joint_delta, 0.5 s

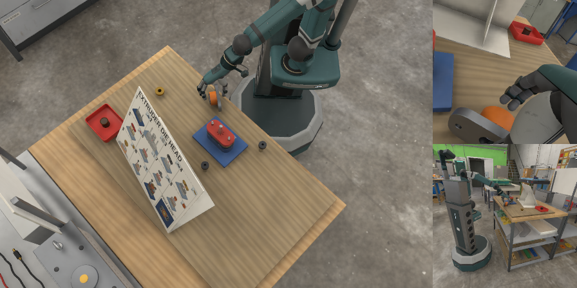R joints 58 -10 125 25 27, 320 -366 868, 29 5 -96, 18 -98 0, 60, tips 15 9 125, 21 84 126, 4 85 125. Torso joints 356. Base. Camera 1072 -354 2137, -39 0 -92, -3 100 1

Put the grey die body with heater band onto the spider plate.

R500502502496500493t500503500i500496500m500495500 B500500500
